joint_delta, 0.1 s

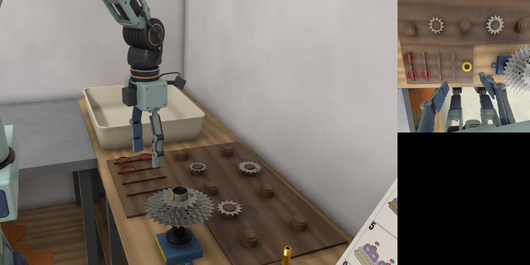R joints 32 21 47 130 -26 38 19, 384 54 151, 1 -1 -100, 24 -97 1, 84. Torso joints 435. Base. Camera 171 -753 574, 36 84 -41, 93 -38 3

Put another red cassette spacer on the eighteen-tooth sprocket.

R405539477496449480554500 B500500500
